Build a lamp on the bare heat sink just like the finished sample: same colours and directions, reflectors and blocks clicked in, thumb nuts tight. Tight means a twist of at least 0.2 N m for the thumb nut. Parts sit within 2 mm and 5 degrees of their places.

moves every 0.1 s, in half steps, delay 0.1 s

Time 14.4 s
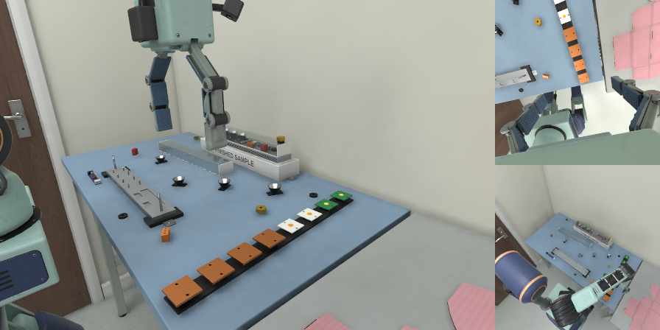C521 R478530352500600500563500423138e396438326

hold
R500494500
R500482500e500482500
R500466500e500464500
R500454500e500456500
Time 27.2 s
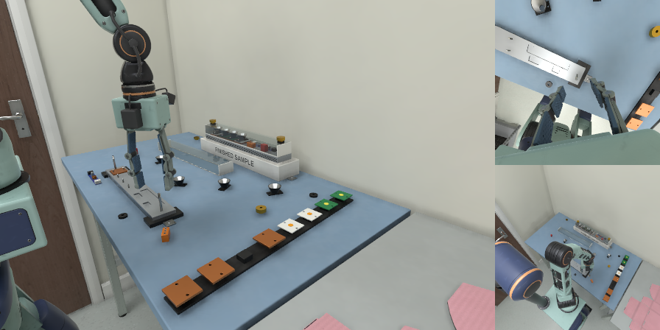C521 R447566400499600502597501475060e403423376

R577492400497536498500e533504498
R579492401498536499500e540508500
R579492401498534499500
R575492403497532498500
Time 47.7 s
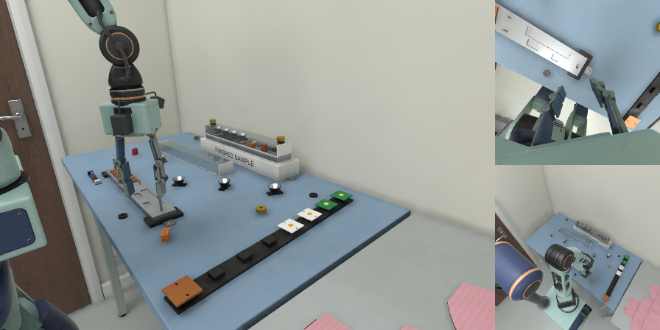C521 R444568393499600501599501483060e403422373

R567508391499540497500
R556510386498540499500e548508500
R544510385497538498500e547510502
R538510391497538498500
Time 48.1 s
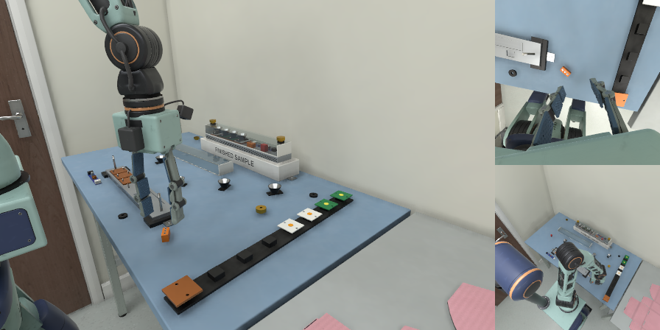C521 R458570370499600501589501454060e414424372

R543508394498538499500
R549510403498536499500
R543522428496526499500
R529534452496518499500
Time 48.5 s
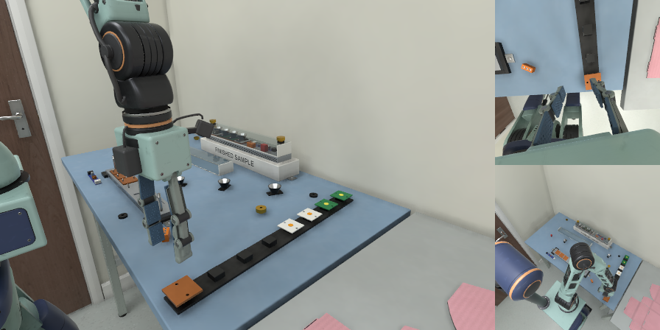C521 R469572345500600501571501430060e430428369

R516536475
R507528490
R501514498
R502506501
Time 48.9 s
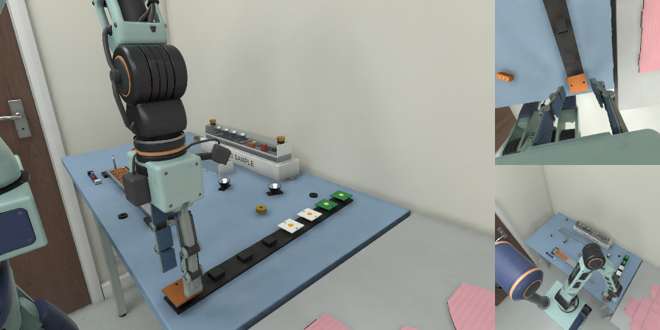C521 R472579340500600500567500426060e439432369

hold
R500500500500502500500
hold
hold
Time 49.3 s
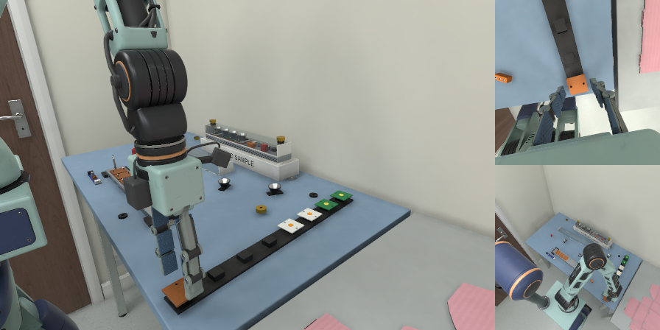C521 R472579340500600500566500425060e439432369

hold
R499512502
R497522501
R498524499e521514497
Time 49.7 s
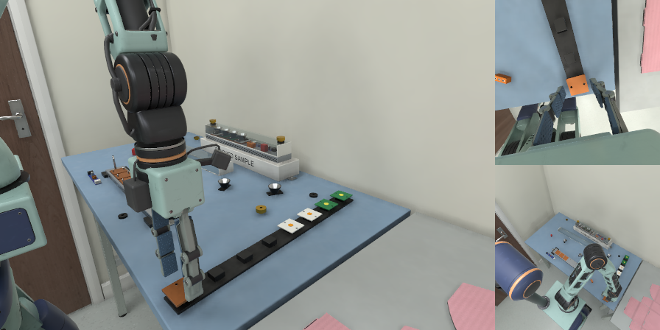C521 R471582340500600500566500425060e441433368

R500518500e517510497
R500510500501500498500e509506497
Re504500498
R500500500
